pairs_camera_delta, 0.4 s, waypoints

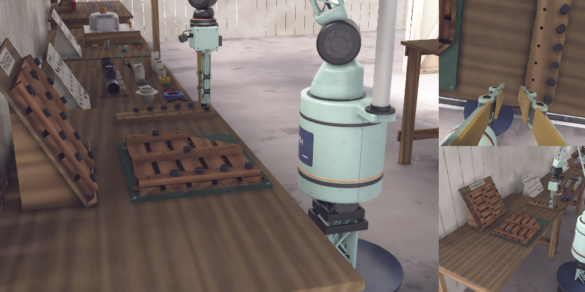R -53 -178 2085, 0 95 30, -23 -29 93, 35. Base. Camera 613, -1 -94 -33

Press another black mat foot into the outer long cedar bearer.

position x=+6 y=-9 z=+56 rotation rx=+2.0 ry=+0.0 rz=-0.3 | base forward=+0 left=+0 turn_left=+0.0
